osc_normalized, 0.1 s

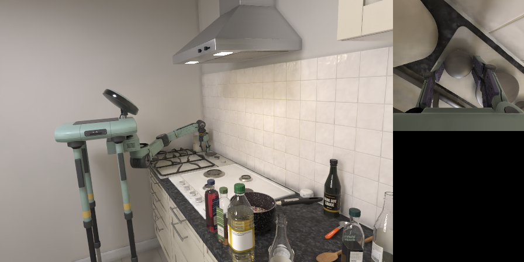R 828 352 944, 16 13 -98, 64 -77 0, 60. Base. Camera 98 -1693 1524, 30 94 -18, 95 -32 -6

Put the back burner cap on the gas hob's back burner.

[0.000, -0.007, 0.062, 0.000, 0.000, 0.000, 0.09, 0.000, 0.000, 0.000]
